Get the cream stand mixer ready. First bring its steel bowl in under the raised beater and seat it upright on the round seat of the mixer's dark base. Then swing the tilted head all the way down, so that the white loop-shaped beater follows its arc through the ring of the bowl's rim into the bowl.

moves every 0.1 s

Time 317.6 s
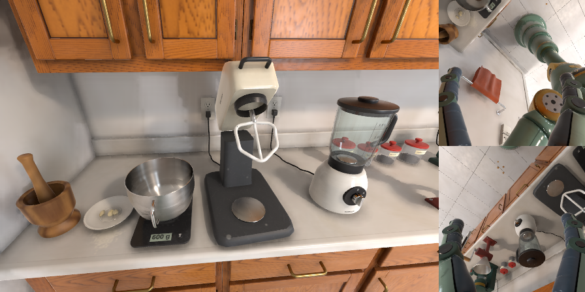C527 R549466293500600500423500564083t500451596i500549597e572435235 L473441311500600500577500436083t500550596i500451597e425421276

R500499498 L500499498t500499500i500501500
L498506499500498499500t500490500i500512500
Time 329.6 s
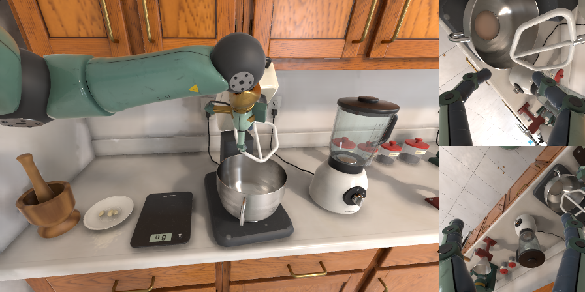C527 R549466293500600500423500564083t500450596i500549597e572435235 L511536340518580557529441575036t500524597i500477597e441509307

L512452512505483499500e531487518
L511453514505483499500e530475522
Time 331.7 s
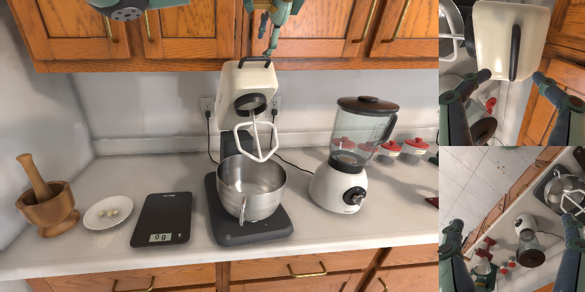C527 R549465293500600500423500564083t500450596i500549597e572434235 L520497366485570569486429569036t500524597i500477597e466480322

L497508509e499497500
L497512514500500499500t500495500i500505500e501499500
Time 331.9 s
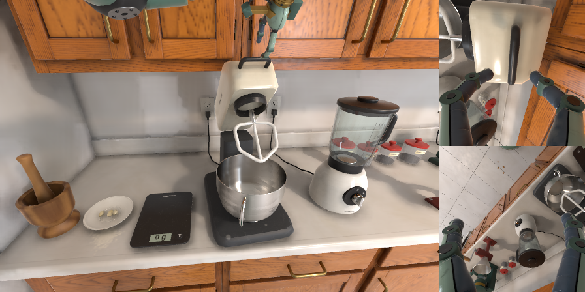C527 R549466293500600500423500564083t500450596i500549597e572434235 L519499368485570569486429569030t500520597i500480597e465480322

L496515516t500494500i500505500
L496513512t500494500i500505500
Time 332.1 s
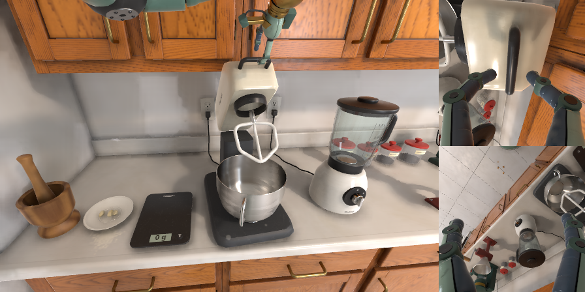C527 R549466293500600500423500564083t500450596i500549597e572435235 L518503372486571569485429569024t500517597i500482597e465481322

L498509508t500494500i500505500
L499504503t500494500i500505500
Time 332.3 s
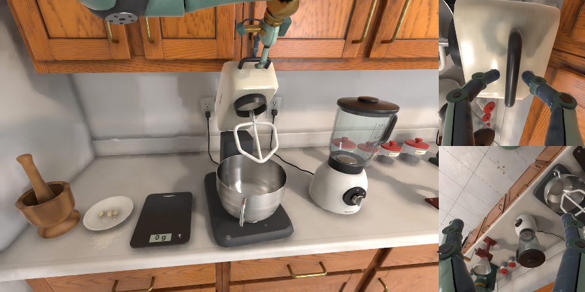C527 R549466293500600500423500564083t500450596i500549597e572435235 L518505374486571569485429569017t500513597i500485597e465481321

Lt500494500i500505500
Lt500494500i500505500
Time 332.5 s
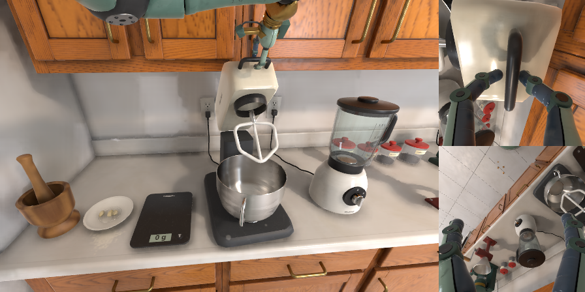C527 R549466293500600500423500564083t500450596i500549597e572434235 L518506375486571569485429569013t500511597i500487597e465482321

Lt500494500i500505500
Lt500497500i500505500
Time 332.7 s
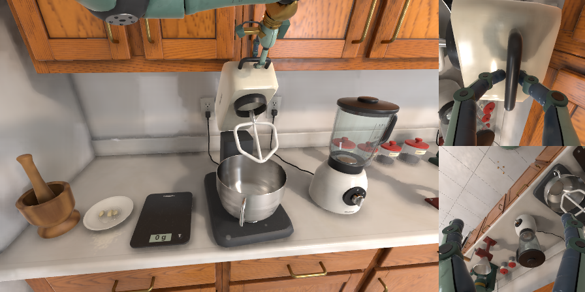C527 R549466293500600500423500564083t500450596i500549597e572434235 L518506375486571569485429569007t500508597i500490597e465482321

Lt500500499i500505500
Li500505500
